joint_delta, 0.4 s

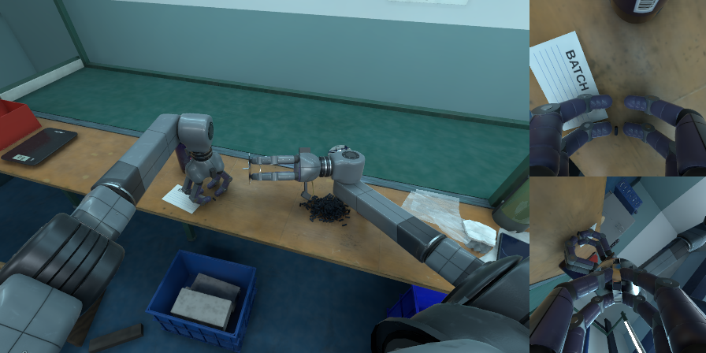R joints -6 46 -4 87 -39 64 31, 618 -273 145, 43 90 -1, -67 32 67, 4, tips 22 -13 175, 22 10 175, -22 11 174, -22 -10 174. L joints 70 -15 -58 22 -134 82 -42, 726 -148 -6, 5 1 -100, 25 -97 0, 15, tips 22 17 156, 22 -17 156, -22 -17 156, -22 17 156. Torso joints 566. Camera 123 -39 639, 64 -34 -69, -47 -88 0

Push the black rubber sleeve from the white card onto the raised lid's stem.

R500500500500500500500496t500506498i500491497m500493497r500507497 L495508497515501503504499t499500500i500501500m500500501r500499500
